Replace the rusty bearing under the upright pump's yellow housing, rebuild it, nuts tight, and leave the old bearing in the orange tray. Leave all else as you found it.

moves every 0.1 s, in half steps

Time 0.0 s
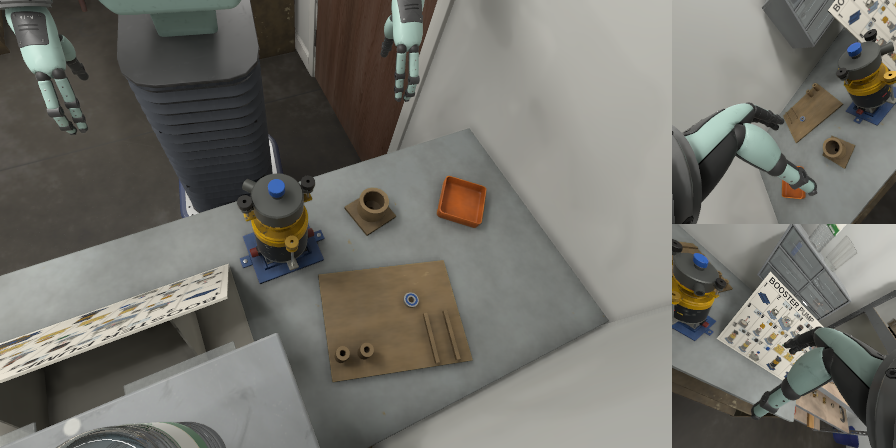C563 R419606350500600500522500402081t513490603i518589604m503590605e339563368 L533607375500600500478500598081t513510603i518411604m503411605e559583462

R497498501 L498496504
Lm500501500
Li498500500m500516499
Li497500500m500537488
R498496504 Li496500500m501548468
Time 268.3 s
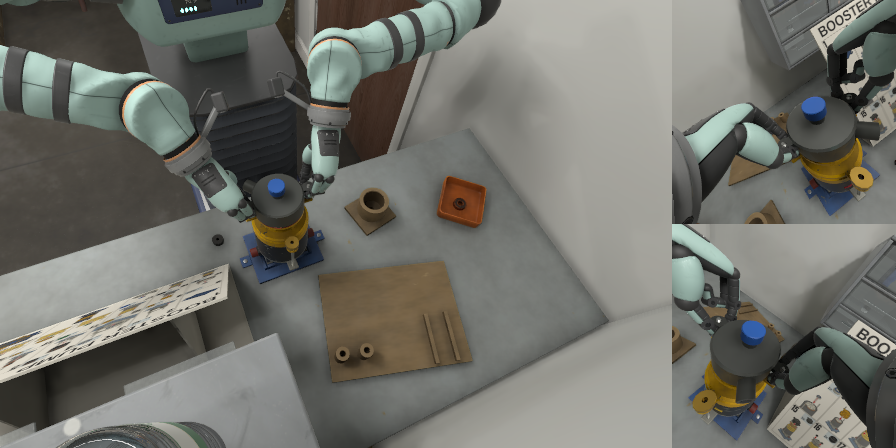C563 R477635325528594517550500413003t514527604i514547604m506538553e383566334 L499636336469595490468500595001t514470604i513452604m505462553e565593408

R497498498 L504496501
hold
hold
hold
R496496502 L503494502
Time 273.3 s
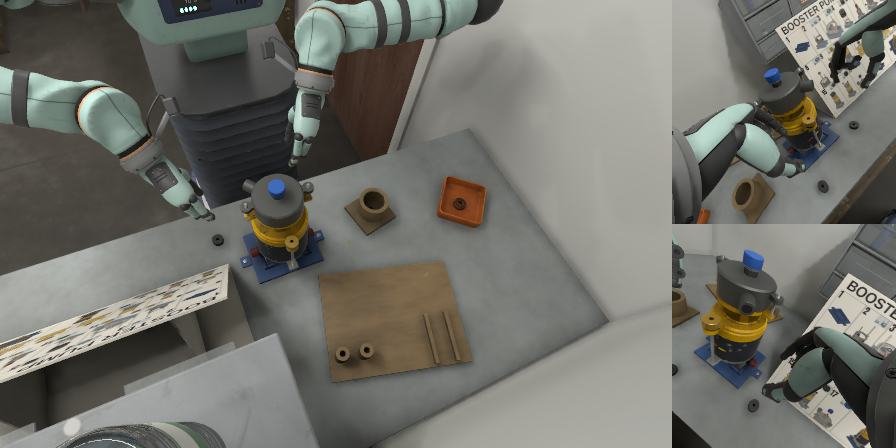C563 R454650333528594517550500413027t512512604i513567605m505536562e364576338 L491643360468595494481500598026t512487605i513434605m505464562e570598415

R490606507e516578482 L493594520500512500500
R494606505499498502500e514580485 L496596515500512500500
R496598505e517578491 L497598510500510500500
R498578503e514564495 L498598506500510500500
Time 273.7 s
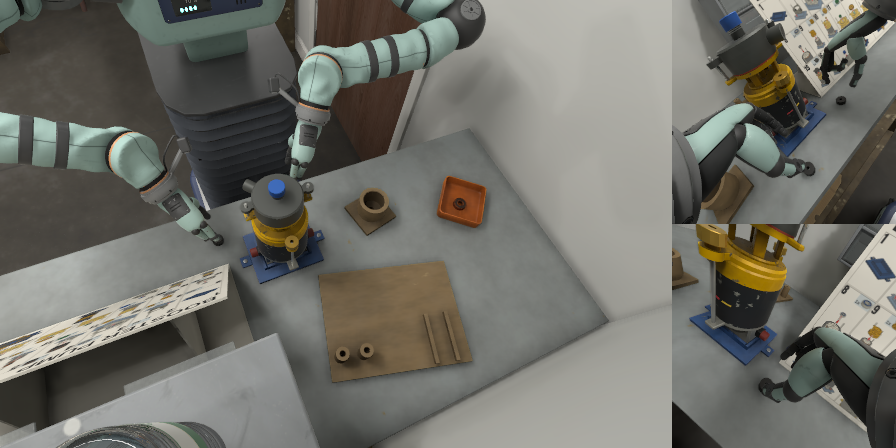C563 R453674334527595517551500414027t512512604i513567605m505536562e367593334 L490665363468595497490500599026t512488605i513434605m505464562e569614419

R499554502e508544499 L498590506500510500500e489548517
R499524502e506522499 L499570504500508500500e490534513
R499502502e503506500 L500544503e494524508
Re501502498 L500520503e498512503
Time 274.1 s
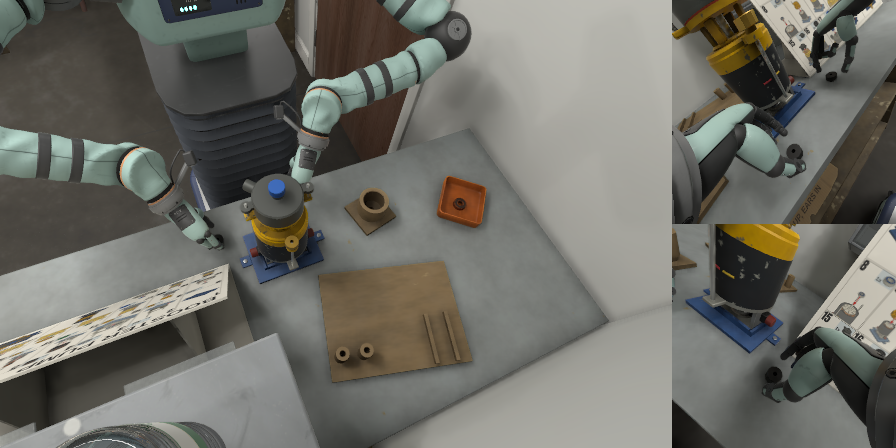C563 R453682334527595517551500414027t512512604i513567605m505536562e368599335 L490681363468595499496499600026t512488605i513434605m505464562e567622422

hold
hold
hold
hold
R500512500t500502500 L501512498t501498500i500501500
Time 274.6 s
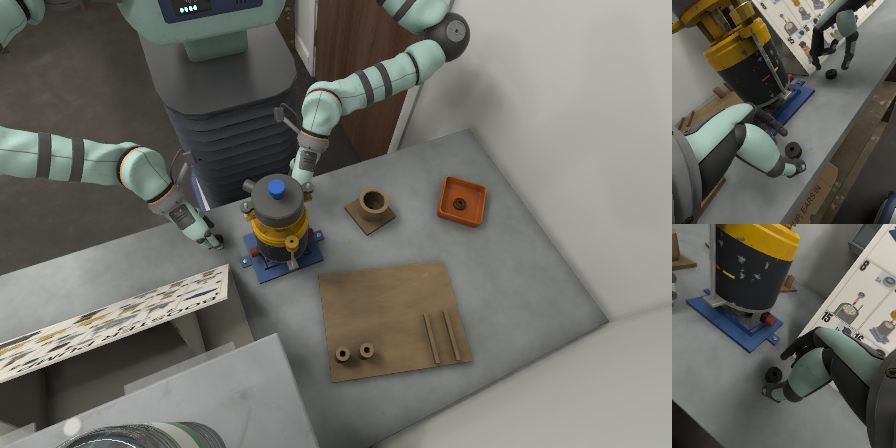C563 R453682334527595516551500414027t512512604i513567605m505536562e368599335 L490682363468595499495500600026t512487605i513434605m505464562e567623422

R500526497t500508500i499494500 L504526495t501492500i500506500
R498522499t500513500i499489500 L502522497t500487500i500512500
R497510500t500512500i500488500 L500510500497500500500t500488500i500512500
R500502500t500509500i500489500 L499502502t500495500i500507500
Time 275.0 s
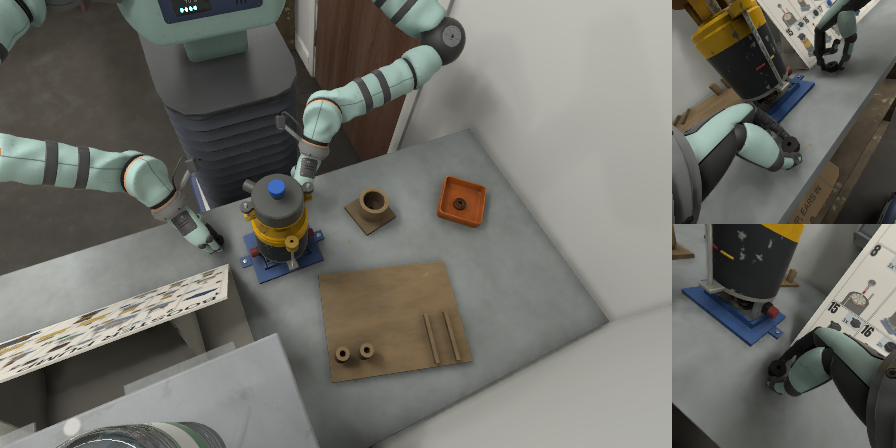C563 R453687333527595517551500414011t513523605i513557605m505536562e369603335 L490687362468595498496500600011t513477605i513444605m505464562e566626423

Rt501502499i501497499 L499498502500500500500t500496499i500504499
Rt501506498i501493498m500500498 Lt500491497i501508497m500500498
Rt501512496i502489496m501500497 Lt501486496i502512496m500500497
Lt501487496
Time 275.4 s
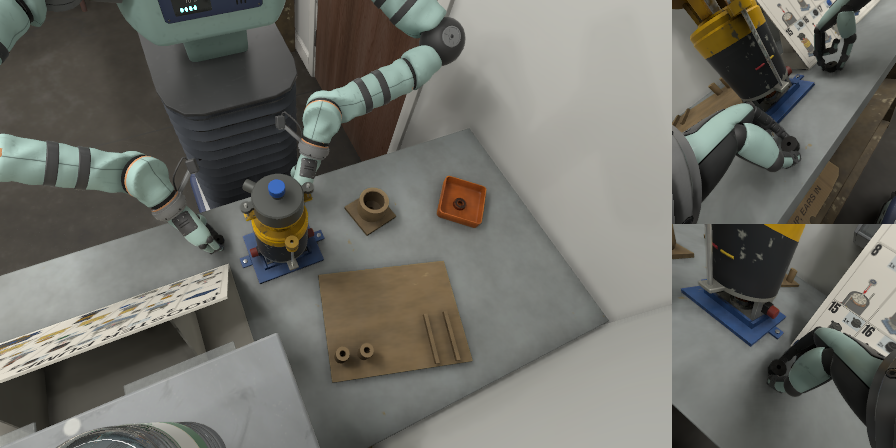C563 R453687333527595516551500414009t513524604i513555605m505536560e369603335 L490687362468595499496500600009t513475604i513445605m505463560e565626423

Rt501512497i502488497m500500497 Li502512497m500500497
Rm500500497 Lm500500497
hold
Rm500500497 Lm500500497
R499496502
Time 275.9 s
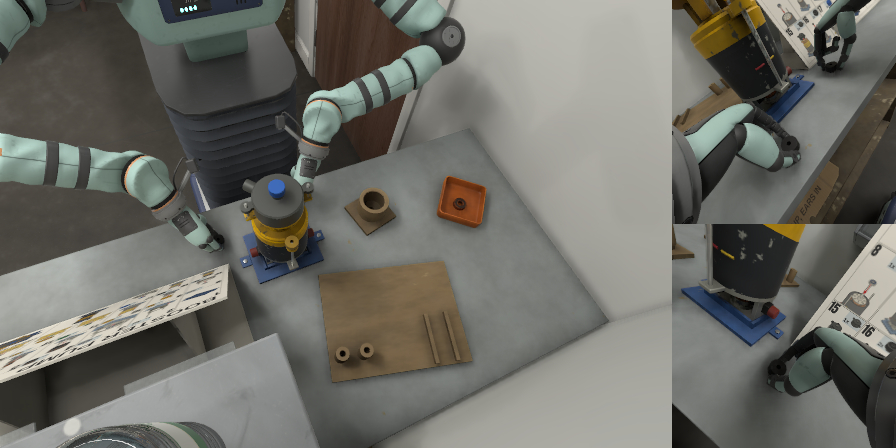C563 R453687333527595516551500414009t513525604i514555605m505536556e369603335 L490687362468595499496500600008t513475604i513444605m506463556e565626423

R499490502 L500492503
R499484502m500500498 L500484503i501513496m500500498
R500478503 L499478502
R500474503e500480497 L499474502
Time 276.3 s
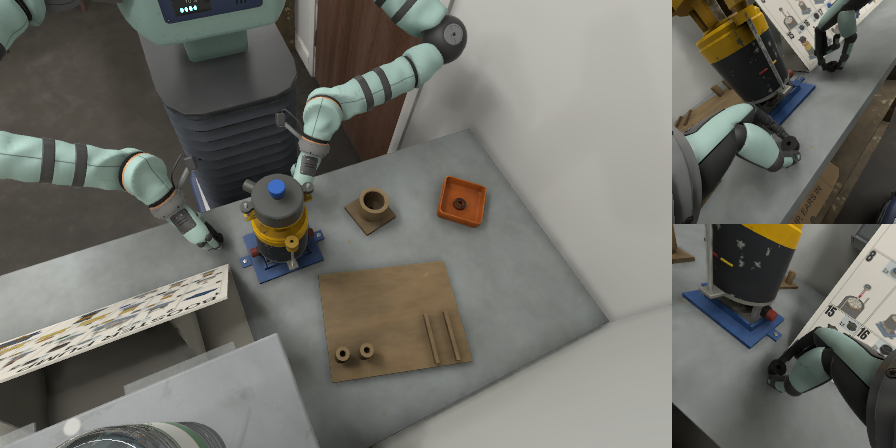C563 R453684333527595516551500414009t513525604i514555605m505537554e368601335 L490684362468595499496500600008t513475604i513444605m506463554e566624423

R499482502e502484497 L499482502
Rm500501499e501494498 L499492502m500499499
hold
hold
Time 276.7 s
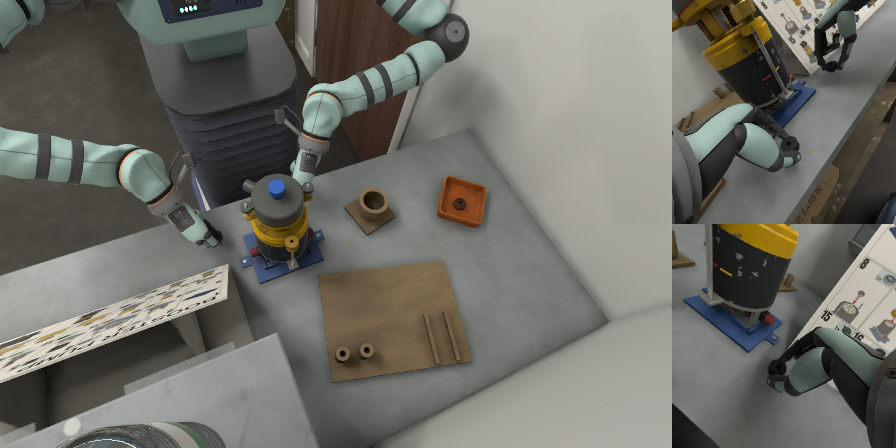C563 R453682333528595517551500414009t513525604i514555605m505537553e368599335 L490682362468595499496500600009t513475604i512444605m506462553e566623422

R502466501500496500500 L500466503500492500500
R502432501500492500500 L502432501500484500500e507472488
R504410501500488500500 L503410500500480500500e507458478
R507396498500486500500e494408508 L502396494500476500500e505450471
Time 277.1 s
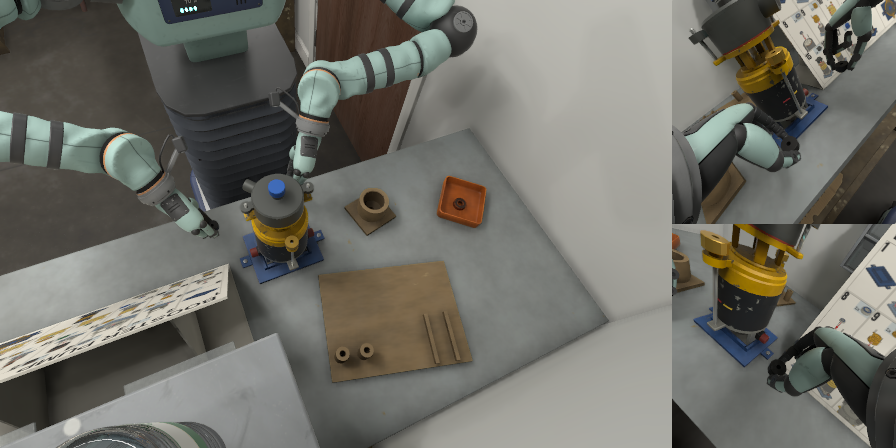C563 R453667333526595518557500418009t513525604i514555605m505537553e366589335 L491667362468594494483500599009t513475604i512444605m506462553e568618420

R511390496501486498500e497402513 L506390489500474500500e501442466
R516388492501484498500 L509390485500474500500e500434464
R524390488500484500500 L514394475500474500500e497428465
R531394486500486500500 L517398468500476500500
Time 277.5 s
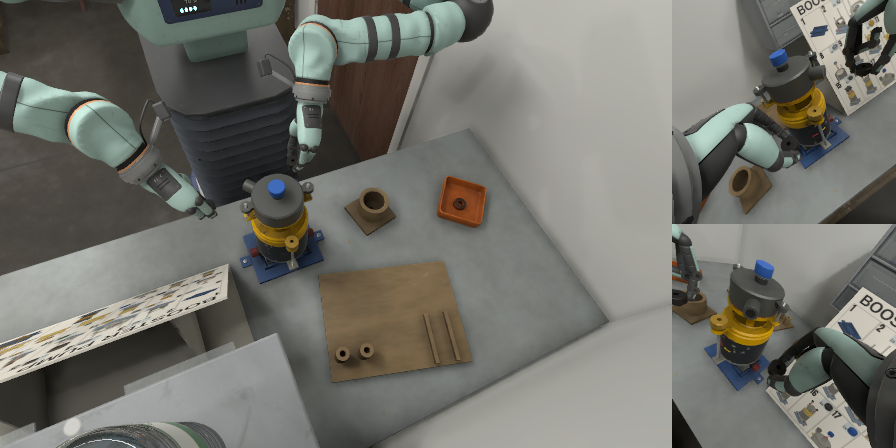C563 R457643331525595521566500425009t513525604i514555605m505537553e366567339 L493644357469594488464500593009t513475604i512445605m506462553e568603413

R540400481500486500500 L525410458501476498500
R550406475500484500500 L529420449501476498500
R556418473500486500500 L532428442500476500500
R555436474499488502500 L534438440498478499500
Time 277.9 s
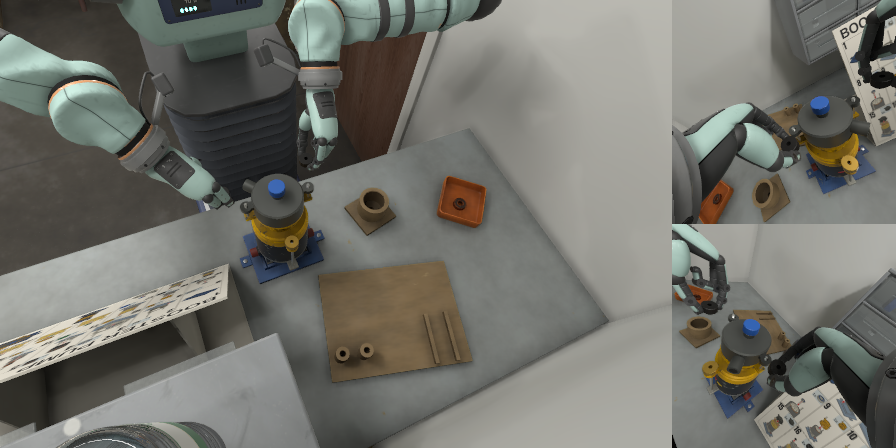C563 R469625325522595524574500432009t513525604i514555605m505537553e376550343 L500627344472595483447499585009t513475604i512445605m506462553e566589408

R538476484500492500500 L527466455498484499500
R519510492501496498500t503512497 L515494474498490499500
R507514498498498499500 L504504488
R500504503 L501502498500498500500
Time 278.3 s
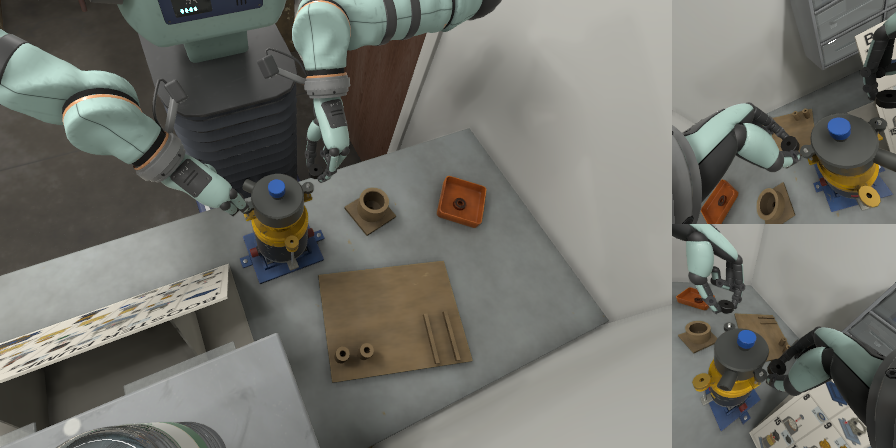C563 R473625322521595524576500435009t515525604i514555605m505537553e381550342 L503625338474595481442500581009t513475604i512445605m506462553e564587406

R499498504500500500500 L499498504
R499498504
Rt500512496
R499500504 L498500499499500502500
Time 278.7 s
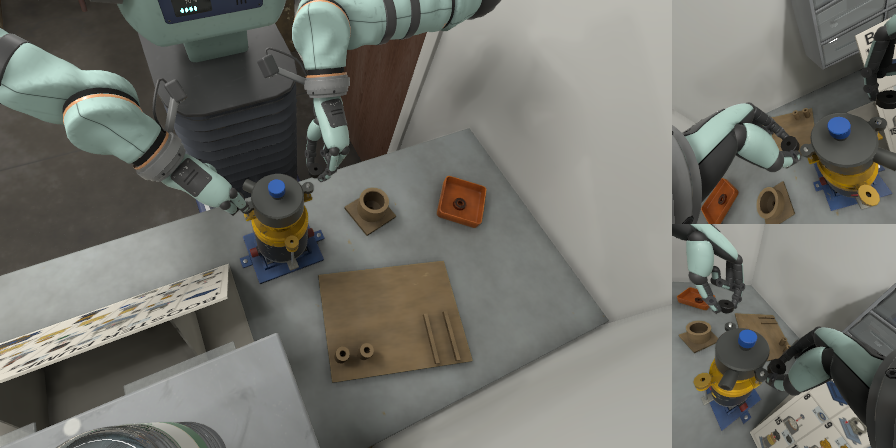C563 R473625323521595525576500435009t515525604i514555605m505537553e381550342 L503625339474595481442500581009t513475604i512445605m506462553e564587406

R506508512500500503500 L489508494499500504500
R513516520499500504500 L480516490498500506500
R508516516 L485516493498500506500
R503510510 L496510499
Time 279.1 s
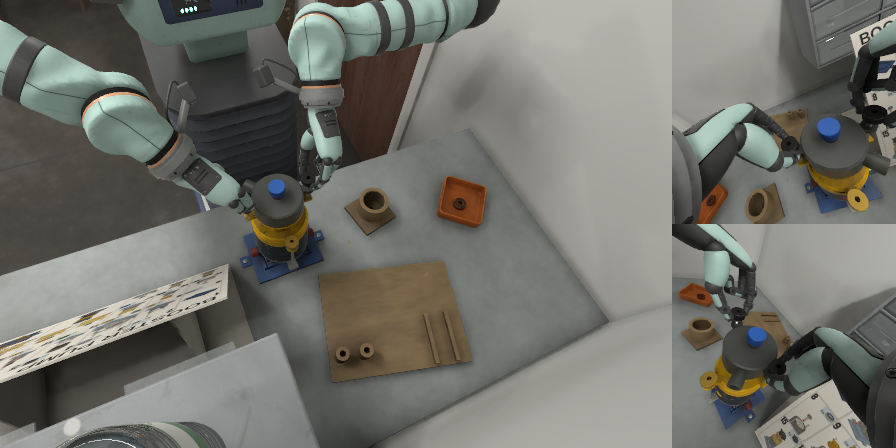C563 R474629325519595524576501435009t514525604i514555605m505537553e385549341 L500629337470593481442498581009t513475604i512445605m506462553e563590404

R499508504 L499506502
R498508503 L498506503
L498504503
hold
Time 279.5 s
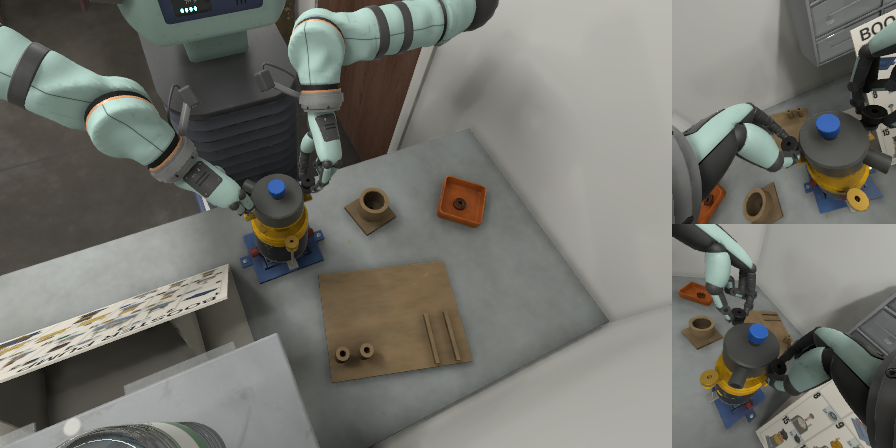C563 R474630325519595524576501435009t514525604i514556605m505537553e386550341 L500631337470593481442498581009t513475604i512444605m506462553e563592404

hold
hold
R500500503t500513496i501486495 Lt501486496i503515495
R499502504500502500500t500515495i502483494 L499498502500504500500t501484495i503517494
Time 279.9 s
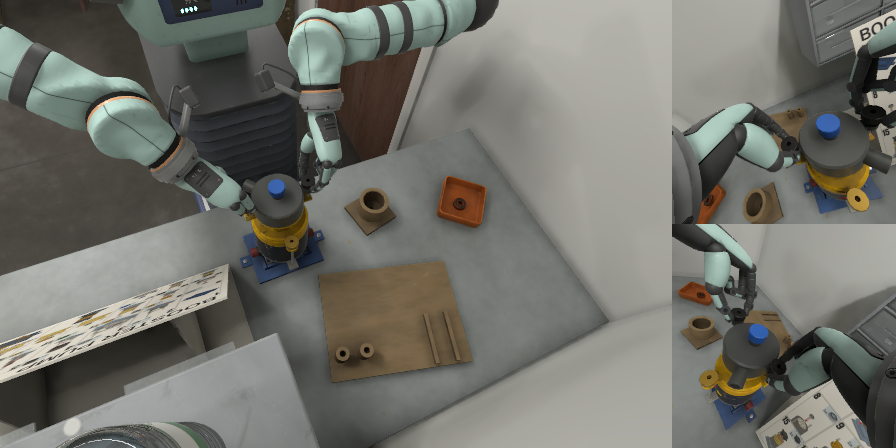C563 R475631325519595524576501435009t514525604i513556605m505537553e386550341 L500631337470593481442498581009t512475604i513445605m506462553e563592404

R498502506502524501500t500516495e496514492 L500498500500524500500t501483495i503518494
R495500506502548501500e491530485 L500498500500548500500t502483494
R495498506500558500500e501528486 L500498500500558500500
R497498508500572500500e530504493 L500498500500570500500
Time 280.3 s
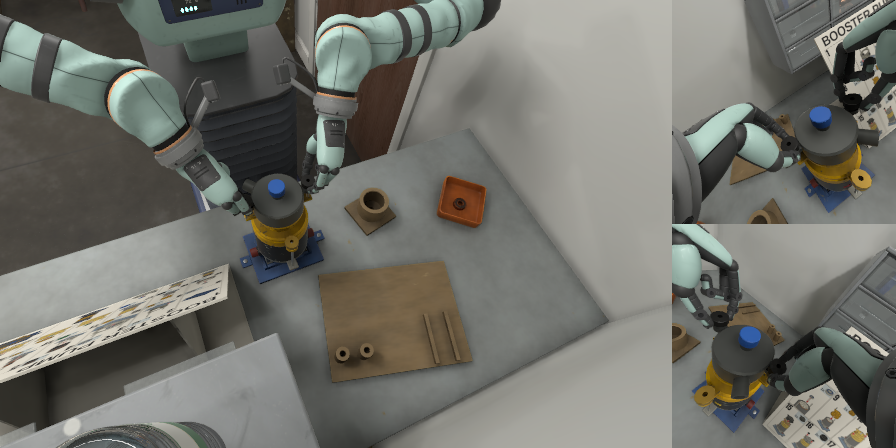C563 R474631326526595517548502412008t513526604i513556605m505537553e385554339 L500631337465594493475498597009t513475604i513445605m506462553e567595409

R497498508500588500500 L501498498500586500500
R497492508497566500500 L501494498497566500500
R498488506497528500500 L500488500499528502500
R498488503 L496488502500506500500
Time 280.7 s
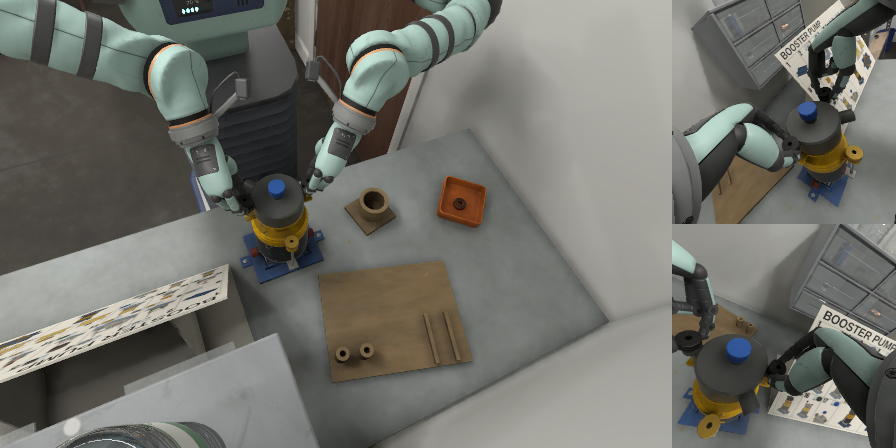C563 R475630326531595505512502401008t512525604i513556605m505537553e394550339 L501630336464593506512498599009t513475604i513445605m506462553e568598412

hold
hold
Rt503515495i502485495 Lt502484495i503515495
Rt501507498i501493498 Lt501493498i501507498
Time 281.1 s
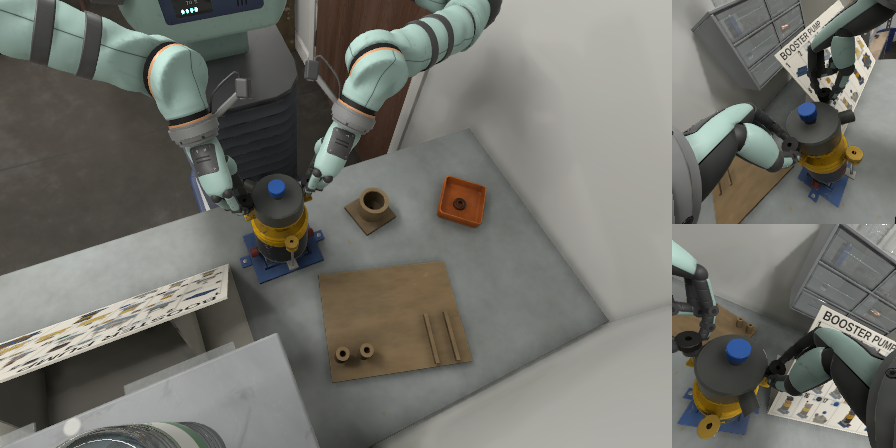C563 R475630326531595505512502401009t512525604i513555605m505537553e394550340 L501630336465593506512498599009t512475604i513445605m506462553e568598412

Rt500499500i500501500 Lt500501500i499500500
R496492502t500499500 Lt500501500i499499500
Rt500498500i500501500 Lt500502500i500499500
Rt500498500i500502500 Lt500502500i500498500
